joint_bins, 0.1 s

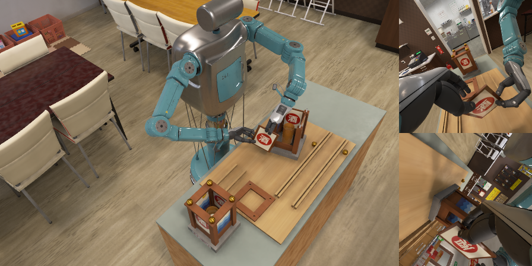R joints 39 68 -87 120 -103 -22 66, 403 -159 958, 95 24 -20, -25 97 -2, 0, tips 15 40 124, 21 54 125, 4 56 126. L joints 86 1 -83 63 105 -58 -18, 472 -136 1068, -23 -10 -97, -23 97 -5, 22, tips 15 -29 124, 21 -65 125, 5 -66 125. Torso joints 380. Base. Camera 971 -1005 2101, -52 45 -73, 73 68 -10

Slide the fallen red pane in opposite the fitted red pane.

128 128 128 128 128 128 128 0 128 128 128 128 128 128 128 128 128 126 128 127 128 127 130 128 58 128 128 128 128 128 128 128 128 128 128 128 128 128
